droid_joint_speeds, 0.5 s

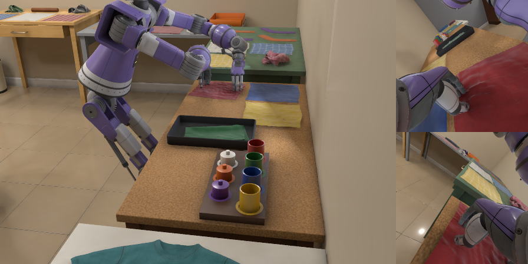R joints 89 5 -96 102 50 -52 19, 320 204 826, 0 1 -100, 10 99 1, 27, tips 15 26 125, 21 68 126, 4 68 126, -13 69 122. L joints 88 51 -80 87 107 -56 -63, 495 166 825, 0 0 -100, -7 100 0, 23, tips 15 -28 124, 21 -66 125, 4 -66 125, -13 -66 121. Torso joints 425. Base. Camera 660 -1805 1541, -16 88 -44, 99 17 -2

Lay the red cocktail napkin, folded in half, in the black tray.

[0.03, -0.02, -0.02, 0.00, -0.01, -0.02, 0.06, 0.34, -0.001, -0.031, 0.000, 0.000, 0.030, 0.000, 0.000, 0.030, 0.000, 0.000, 0.027, 0.000, 0.01, 0.00, 0.00, 0.01, 0.00, -0.03, -0.03, 0.35, 0.000, 0.035, 0.000, 0.000, -0.034, 0.000, 0.000, -0.036, 0.000, 0.000, -0.031, 0.000, -0.001, 0.000, 0.000, 0.000]
